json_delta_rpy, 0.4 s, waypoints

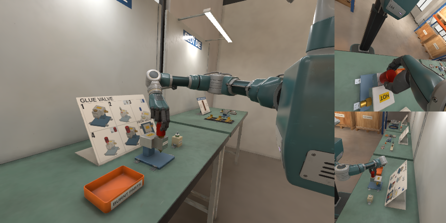R 497 -105 162, 0 1 -100, -80 60 0, 32, tips 14 23 124, 24 69 125, 7 71 125, -10 43 56, -22 42 51. Base. Camera 157 413 339, 51 -84 -18, -85 -53 5

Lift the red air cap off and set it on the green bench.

{"arm": {"position": {"x": -1.5, "y": -1.4, "z": 47.8}, "grip": 0.17, "thumb": {"thumb_x": 3.0, "thumb_y": 28.0, "thumb_z": -9.0}, "index": {"index_x": -1.0, "index_y": -13.0, "index_z": -4.0}, "middle": {"middle_x": -0.6, "middle_y": -13.9, "middle_z": -5.1}, "ring": {"ring_x": -0.2, "ring_y": -0.1, "ring_z": -0.3}, "little": {"little_x": 0.6, "little_y": -0.8, "little_z": 0.3}}}
